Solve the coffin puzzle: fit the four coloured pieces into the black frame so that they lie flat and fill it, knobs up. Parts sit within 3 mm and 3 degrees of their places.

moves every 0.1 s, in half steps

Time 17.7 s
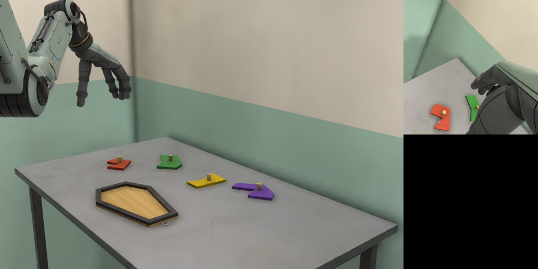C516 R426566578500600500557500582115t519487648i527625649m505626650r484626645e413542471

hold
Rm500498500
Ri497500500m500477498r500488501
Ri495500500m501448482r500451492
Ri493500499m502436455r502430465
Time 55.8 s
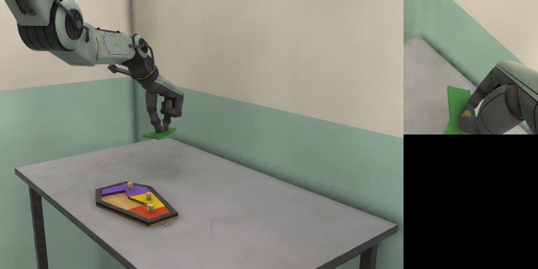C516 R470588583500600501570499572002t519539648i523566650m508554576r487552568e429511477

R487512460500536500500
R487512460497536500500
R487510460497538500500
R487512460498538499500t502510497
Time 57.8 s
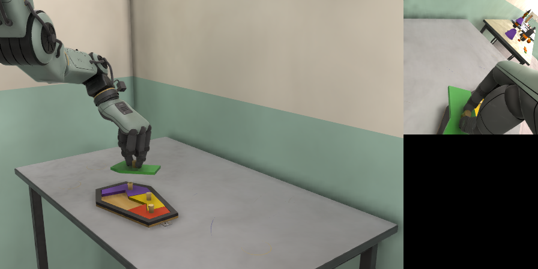C516 R455600538500600501581500442002t520539648i522566650m508554576r487552568e419517471

R487510460497536500500
R488510461500538500500
R488510458500538500500
R488506458499536502500
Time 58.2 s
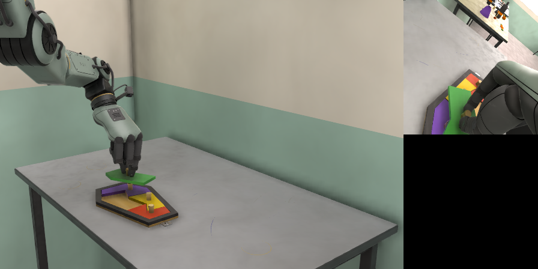C516 R453602531501600501564500424002t520539648i522566650m508554576r487552568e419517470

R488504461499536502500
R490506463499534502500
R490508465499530502500
R492510472500526500500
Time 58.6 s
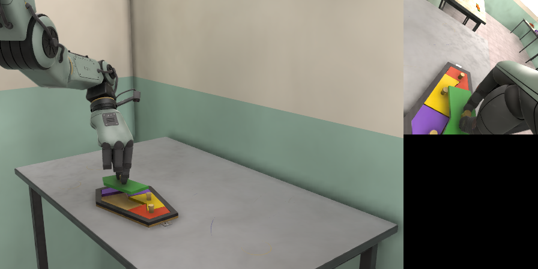C516 R450604522500600500542500409002t520539648i522566650m508554576r487552568e421518468

R494510482500518500500
R496506489499510502500
hold
hold
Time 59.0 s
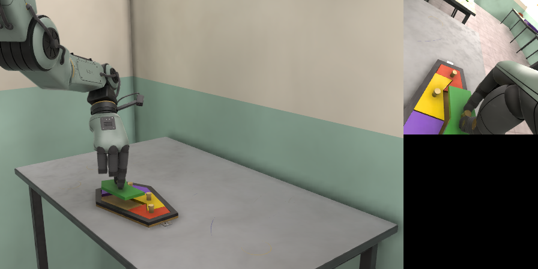C516 R449605518500600500531500405002t520539648i522566650m508554576r487552568e421519467

hold
R500514497498496496500
R498526496498492493500
R498530499497494495500
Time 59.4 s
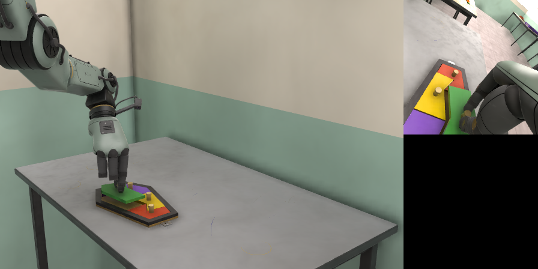C516 R449608518502600499534498406002t520539648i522566650m508554576r487552568e421518468

R500528500
R501522498
R501516498
R500508500
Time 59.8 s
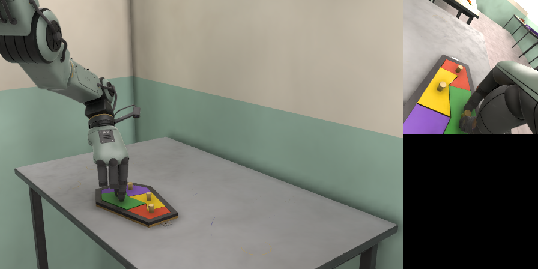C516 R449614518504600498534497406002t520539648i522566651m508554576r487552568e421516472

hold
hold
hold
R498504499501498498500t500505499i500495498
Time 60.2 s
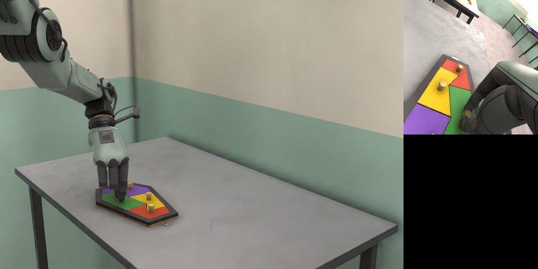C516 R449614518504600498534497406002t520539648i522566651m508554576r487552568e421515472

Rt500499500i500499500
Ri500501500
R500502500t500499500
R500500500t500499500i500501500
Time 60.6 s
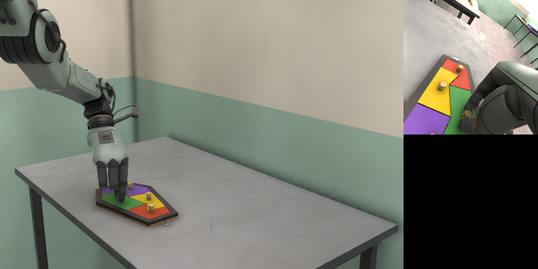C516 R449614518504600499535497406004t520538648i522567651m508554576r487552568e421516471

R500498500i500502500
R498492499t500495500i499506500m500500501r500500501
R498484499t500490500i498514499m500501504r500498505
R498470496499492502500t500489500i498514499m500498508r500499506
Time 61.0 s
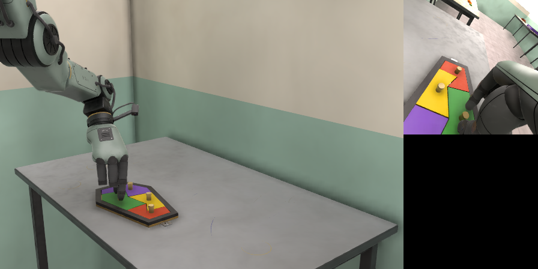C516 R449611518504600499536497407016t520530648i521577650m508555578r487551571e420517470

R498460490500484503500t500489500i498513499m500498509r500499506
R494462485500478503500t500495500i499507500r500499506
R491466479499472502500m499501504r500498505
R491468477499466502500t500501500m499500503r500498504
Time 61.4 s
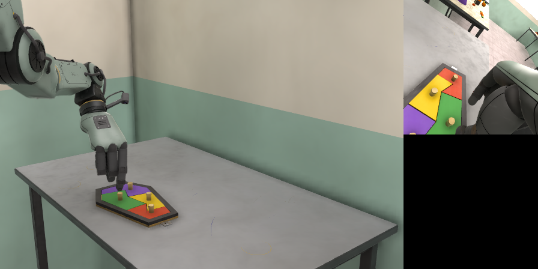C516 R447603514502600499553498415027t520523648i520586650m508553587r487549578e417523458

R492468475500462503500t500502500m500500503
R491468477502464501500t500503500m500500502
R491472479502468501500
R494478485502474501500m500500501
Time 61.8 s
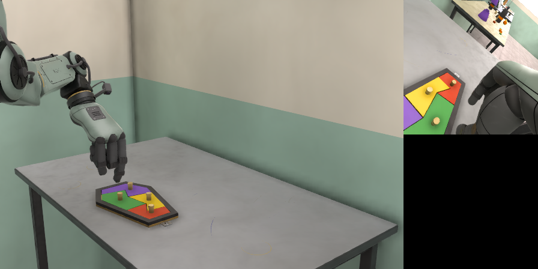C516 R446596510501600501573500431024t520526648i520587650m508553589r487548579e415528443

R496484489500480500500
R498490493
hold
R500500500500500500500
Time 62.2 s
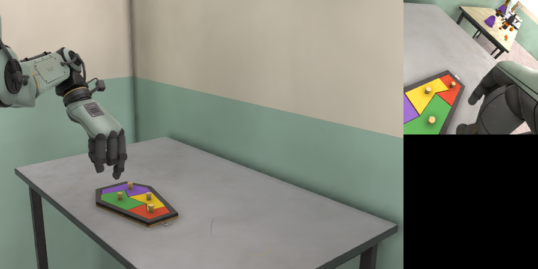C516 R445594508501600501577500436024t520526648i520587650m508552589r487548579e414529439

hold
hold
hold
hold
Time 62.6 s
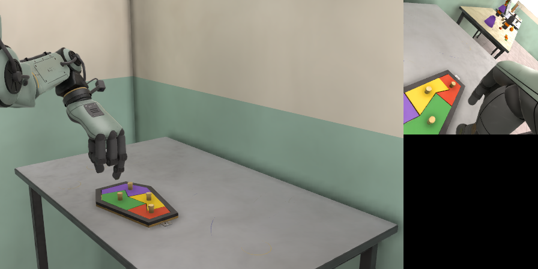C516 R445594508500600501577500436024t520526648i520587650m508552589r487548579e414530439

hold
hold
hold
hold
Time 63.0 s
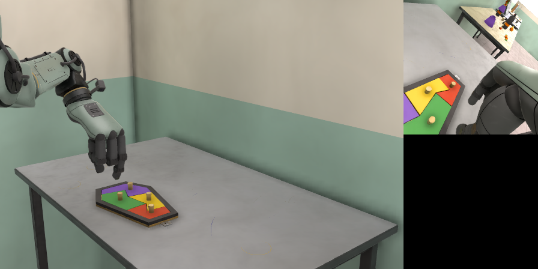C516 R445594508500600501577500436024t520526648i520587650m508552589r487548579e414529439

done
